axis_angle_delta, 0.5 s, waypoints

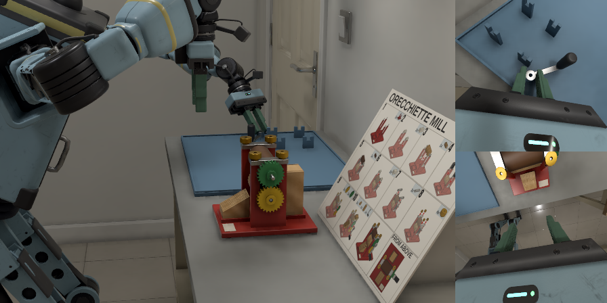R 385 -397 254, 0 -1 -100, 1 -100 1, 61. L 609 210 36, 34 -62 -71, -87 -48 0, 20. Base. Camera 280 -1715 543, 12 95 -28, 99 -12 -1

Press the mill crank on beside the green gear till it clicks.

right position: 0.0 0.0 0.0
left position: -1.8 1.0 9.4; rotation: -0.94 -0.11 0.33 0.1; gripper: 0.0
base: 0.0 0.0 0.0
